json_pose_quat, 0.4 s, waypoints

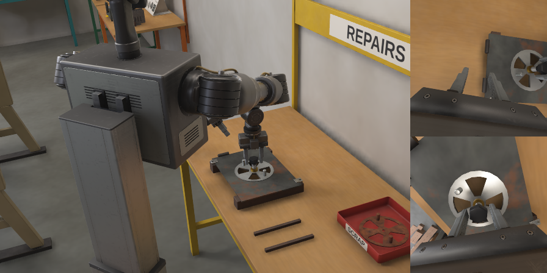R 571 -97 96, 0 0 -100, 58 -82 0, 48. L 675 89 144, 35 -38 -86, -73 -68 0, 46. Base. Camera -863 -826 1095, 73 49 -48, 51 -85 -9
{"right": {"position": [0.571, -0.097, 0.096], "rotation": [0.001, 0.953, 0.303, 0.000], "gripper": 0.048}, "left": {"position": [0.675, 0.089, 0.144], "rotation": [0.107, 0.883, -0.386, 0.245], "gripper": 0.046}, "base": [0.000, 0.000, 0.000]}

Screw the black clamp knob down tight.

{"right": {"position": [0.571, -0.096, 0.096], "rotation": [0.001, 0.771, 0.637, 0.000], "gripper": 0.008}}
